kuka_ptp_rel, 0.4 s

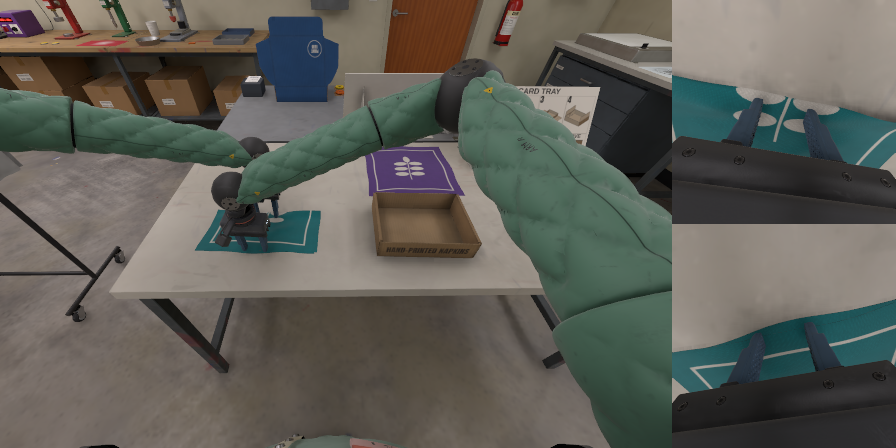R joints 97 2 -113 100 -91 67 -79, 619 234 14, 6 0 -100, 6 100 0, 48. L joints 103 42 -123 104 -84 65 54, 758 226 14, -5 0 -100, -6 -100 0, 50. Torso joints 647. Base. Head 0 45. Camera 146 5 587, 70 0 -71, 0 -100 0

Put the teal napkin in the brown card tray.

R: PTP_REL {A1 -0.09, A2 -0.03, A3 -0.07, A4 -0.02, A5 -0.05, A6 -0.02, A7 0.02}
R: GRIP(42.3)
L: PTP_REL {A1 -0.12, A2 -0.06, A3 -0.06, A4 -0.16, A5 0.01, A6 -0.14, A7 -0.11}
L: GRIP(42.1)
